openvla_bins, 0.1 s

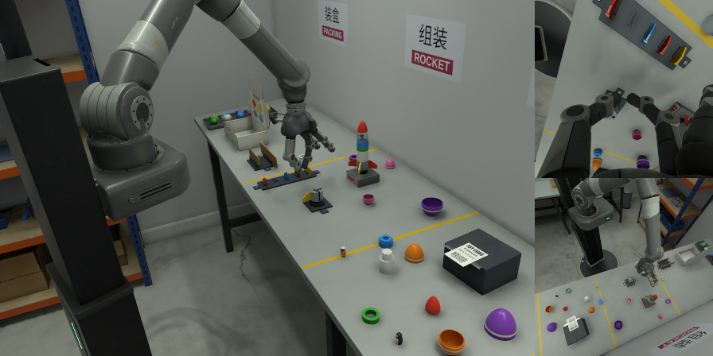R 107 -44 1456, 12 91 40, 67 -37 65, 8, tips 0 -16 175, 30 125 157, 0 15 178, -30 125 157. Camera 742, -10 -88 -46

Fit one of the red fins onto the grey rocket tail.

128 126 132 125 103 117 15 128 128 128 128 128 128 128 128 128 128 128 128
